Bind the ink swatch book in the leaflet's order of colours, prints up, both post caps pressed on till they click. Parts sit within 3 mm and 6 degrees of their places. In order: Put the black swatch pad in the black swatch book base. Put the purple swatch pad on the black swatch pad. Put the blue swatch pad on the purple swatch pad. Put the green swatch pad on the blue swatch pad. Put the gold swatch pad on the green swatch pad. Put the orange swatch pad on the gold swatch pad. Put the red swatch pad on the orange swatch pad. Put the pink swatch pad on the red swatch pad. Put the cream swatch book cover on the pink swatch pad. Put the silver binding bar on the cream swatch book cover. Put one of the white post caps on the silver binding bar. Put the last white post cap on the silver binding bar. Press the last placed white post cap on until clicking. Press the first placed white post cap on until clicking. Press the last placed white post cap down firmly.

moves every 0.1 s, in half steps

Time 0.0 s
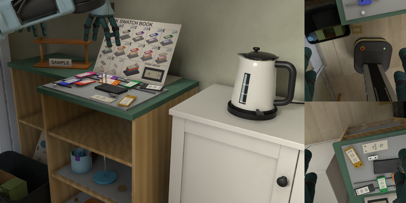C520 R457552537500600500430500571111t519434631i519566631m481566631r481434631e457509461 L380554590500600500570500429112t519566631i519434631m481434631r481566631e305511596

R498498498 L498498498
B502498500
B507492499
R502500498 L502500498 B515484497
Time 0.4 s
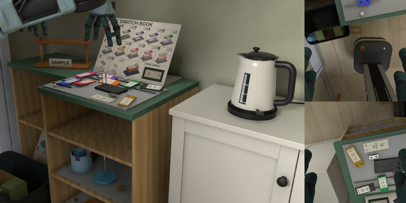C520 R458551537500600500430500571111t519434631i519566631m481566631r481434631e459509461 L381553590500600500570500429112t519566631i519434631m481434631r481566631e307511596

B522476495
B528469494
B533463493
B538458492
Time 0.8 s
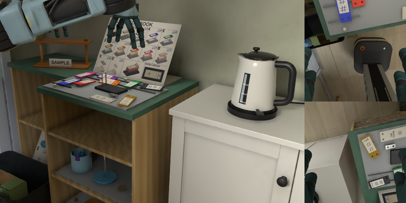C520 R481552533500600500431500572111t519434631i519566631m481566631r481434631e476509458 L405554588500600500569500427112t519566631i519434631m481434631r481566631e327511596

B541454492
B543451492
B544450491
B544451491
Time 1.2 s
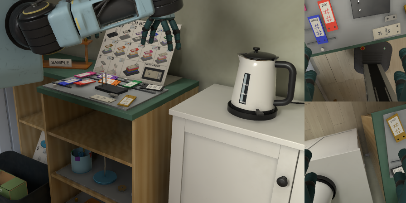C520 R511552527500600500433500574111t519434631i519566631m481566631r481434631e503509452 L437554584500600500567500426112t519566631i519434631m481434631r481566631e358511594

B543453491
B540456492
B536460492
B531465493
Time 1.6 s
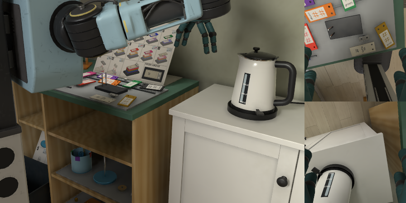C520 R538552521500600500435500576111t519434631i519566631m481566631r481434631e529509447 L465554580500600500565500424112t519566631i519434631m481434631r481566631e387511592

B526472495
B519480497
B512487498
hold
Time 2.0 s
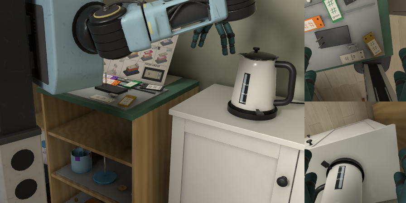C520 R549552519499600500436500576111t519434631i519566631m481566631r481434631e542509444 L477554578499600500564500423112t519566631i519434631m481434631r481566631e401511591

hold
hold
hold
hold
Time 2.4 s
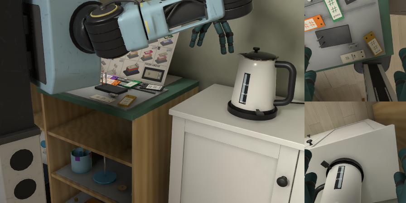C520 R548551519500600500436500576111t519434631i519566631m481566631r481434631e542509444 L476554578500600500564500423112t519566631i519434631m481434631r481566631e402511591

hold
hold
hold
hold
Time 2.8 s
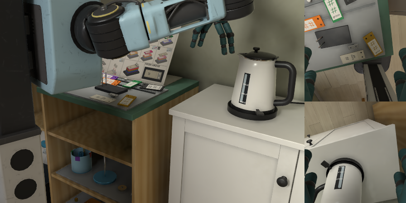C520 R548552519500600500436500576111t519434631i519566631m481566631r481434631e542509444 L476554578500600500564500423112t519566631i519434631m481434631r481566631e402511591

hold
hold
L504500501500490500500t500494500i500506500m500506500r500494500
L507498507500476500500t500488500i500512500m500512500r500488500
L516498516500452500500t500488500i500512500m500512500r500488500
